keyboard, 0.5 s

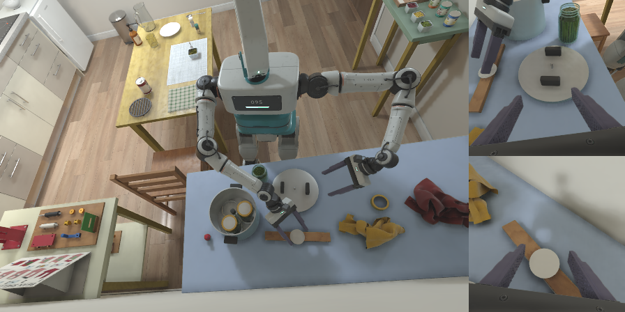R 70 1101 171, 45 70 -55, -78 0 -63, 83. L 232 1055 384, -71 70 -6, -8 0 100, 94. Base. Camera 1161, -17 87 47, 98 19 0

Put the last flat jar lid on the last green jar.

R> d1 f1 L> d112 f1 s37 i1 q2 l4
